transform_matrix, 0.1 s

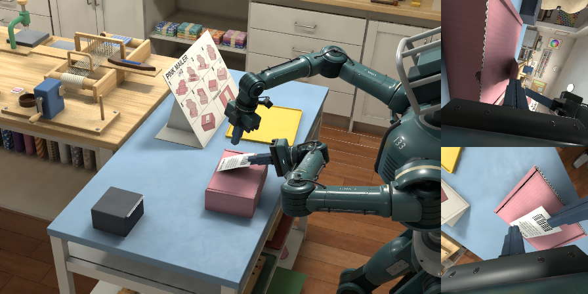R 593 -117 155, 20 -1 -98, -82 55 -17, 0. L 527 -71 123, 95 -4 -31, 31 0 95, 0. Base. Camera 285 1454 1199, 18 -81 -56, -97 -24 3
right matrix: -0.536 -0.820 0.203 0.593 -0.838 0.546 -0.006 -0.117 -0.106 -0.173 -0.979 0.155; gripper: 0.000
left matrix: 0.033 0.307 0.951 0.527 0.999 0.001 -0.035 -0.071 -0.012 0.952 -0.307 0.123; gripper: 0.000
base: 0.000 0.000 0.000

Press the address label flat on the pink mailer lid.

right matrix: -0.526 -0.825 0.206 0.600 -0.844 0.536 -0.004 -0.095 -0.107 -0.176 -0.979 0.137
left matrix: 0.033 0.308 0.951 0.521 0.999 0.001 -0.035 -0.072 -0.012 0.951 -0.307 0.109
